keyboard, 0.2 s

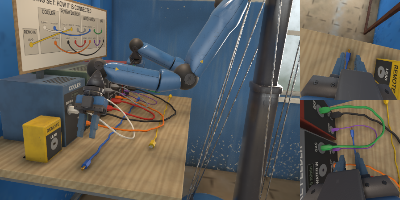R -77 249 1418, -3 86 51, 99 10 -11, 29. L -189 315 715, -7 87 -50, -99 1 15, 29. Base. Camera 427, 1 26 97, 100 -5 0

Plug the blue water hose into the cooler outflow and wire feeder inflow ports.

L> f15
